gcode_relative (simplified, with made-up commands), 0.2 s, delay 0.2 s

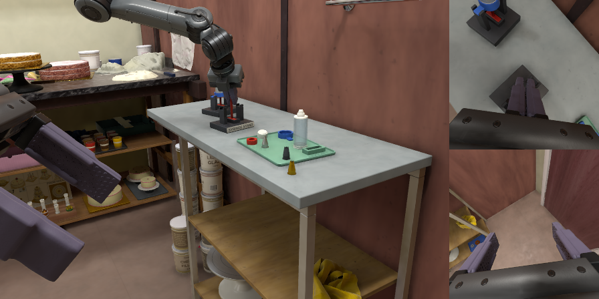R 168 -393 203, 72 -12 -68, -15 -99 2, 94. L 471 490 88, 27 49 -83, 87 -49 0, 6. Base. Camera 227 -653 330, 17 93 -33, 98 -20 -4

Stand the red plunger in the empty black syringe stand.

T2 G91 G1 X0.0 Y0.0 Z0.0 A0.0 B0.0 C0.0 S19.2
